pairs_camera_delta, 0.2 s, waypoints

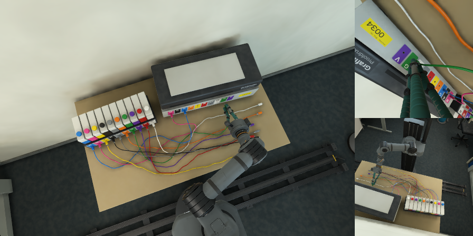R 301 -62 1292, -22 -72 66, 12 65 75, 15. Base. Camera 1303, -1 -27 -96

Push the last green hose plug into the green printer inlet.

position x=-5 y=-17 z=+8 rotation rx=+0.0 ry=+0.1 rz=+0.1 grip=-15 | base forward=+0 left=+0 turn_left=+0.0
